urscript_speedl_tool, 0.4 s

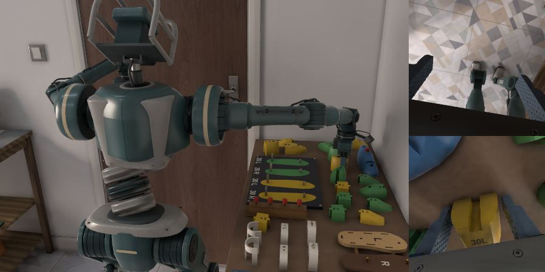R 512 700 1425, 0 100 0, -39 0 -92, 64. L -337 488 1666, 0 100 0, 98 0 -21, 110. Base. Camera 716, -1 36 93, 100 4 0

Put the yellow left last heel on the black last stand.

speedl(in_tool([-0.001, 0.000, 0.002, -0.02, 0.00, 0.00]), a=5) # right
rq_move(164) # right
speedl(in_tool([0.000, 0.000, 0.000, 0.00, 0.00, 0.00]), a=5) # left
rq_move(0) # left
set_base([0.000, 0.000, 0.000])
